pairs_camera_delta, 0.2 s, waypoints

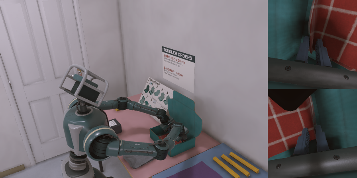R 355 361 1620, 32 54 78, 75 -65 14, 16. L 298 326 1721, 49 69 53, -74 65 -16, 15. Base. Camera 1055, -8 -91 -41

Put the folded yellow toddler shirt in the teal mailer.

R: position x=+0 y=-3 z=+0 grip=+6 | L: position x=+1 y=-2 z=-1 rotation rx=-0.1 ry=+0.0 rz=+0.0 grip=+7 | base forward=+0 left=+0 turn_left=+0.0
